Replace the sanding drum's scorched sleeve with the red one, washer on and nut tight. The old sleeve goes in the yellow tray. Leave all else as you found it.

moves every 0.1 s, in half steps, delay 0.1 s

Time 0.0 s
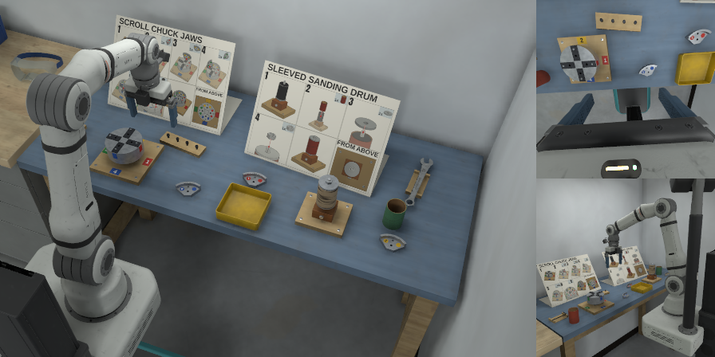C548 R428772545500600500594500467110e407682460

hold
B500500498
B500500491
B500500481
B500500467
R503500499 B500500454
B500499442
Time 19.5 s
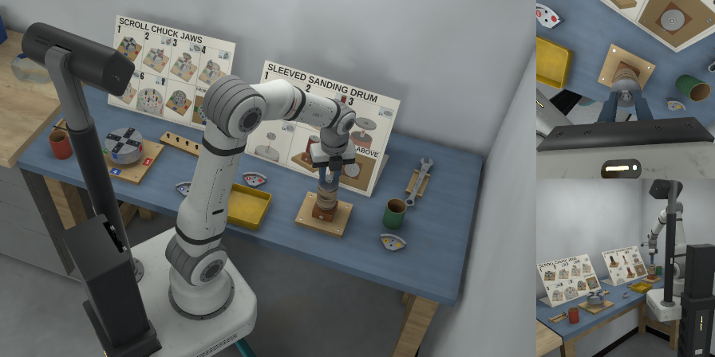C548 R547795512500600500600500506027e489685461

R500500500500616500500
R500500500500616500500
R500500500500616500500
R500500500500616500500
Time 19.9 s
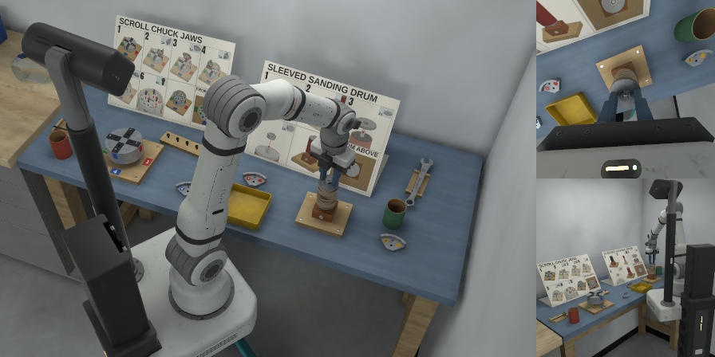C548 R547796512500600500574500433027e489685461

R500498500500616500500
R500500500500614500500
R500500500502614499500
R500500500502616499500
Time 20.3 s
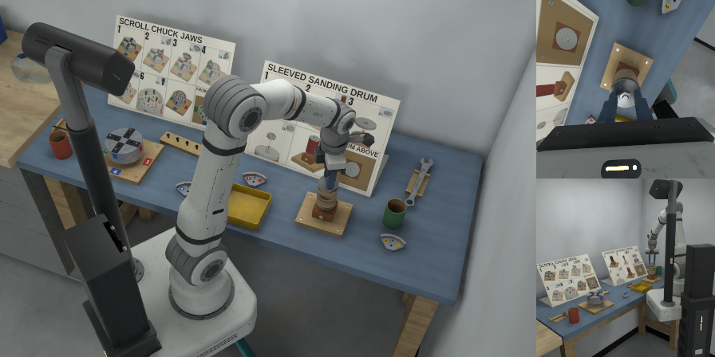C548 R547795512500600499503499400027e489685461

R500498500500616500500
R500498500500616500500
R500500500500616500500
R499500498502616499500
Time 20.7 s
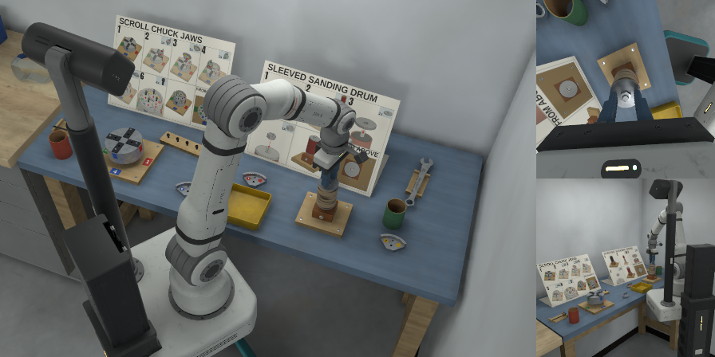C548 R547795512500600500430500429027e489685461

R500500500502614499500
R500500500500614500500
R500500500500608500500
R500500500500572500500
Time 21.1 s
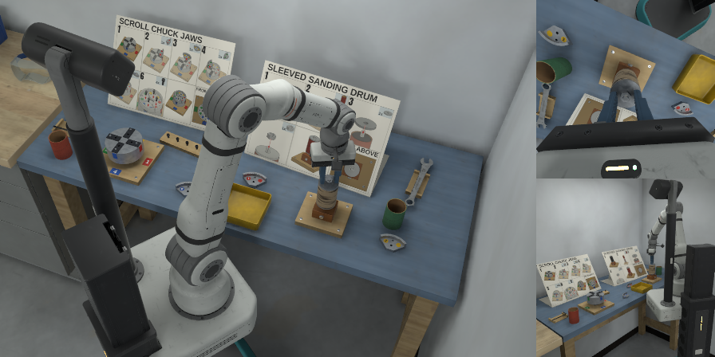C548 R547795512500600500400500501027e489685461

hold
hold
R500500500500500500473
hold
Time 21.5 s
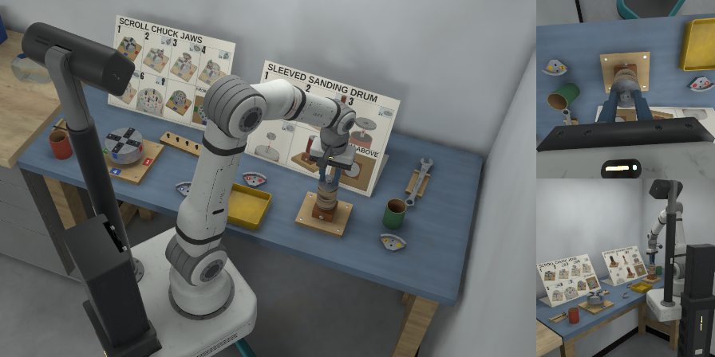C548 R547796512500600500405500533027e489685461

hold
hold
hold
hold
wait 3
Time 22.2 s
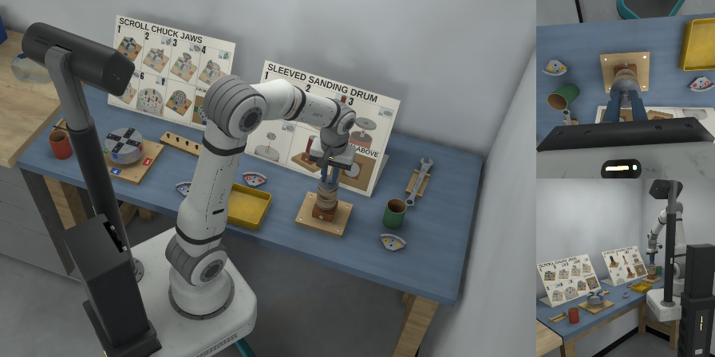C548 R547796512500600500405500533016e489685461

hold
R500498500500454500500
R500498500500410500500
R500498500500386500500
R500498500500386500500
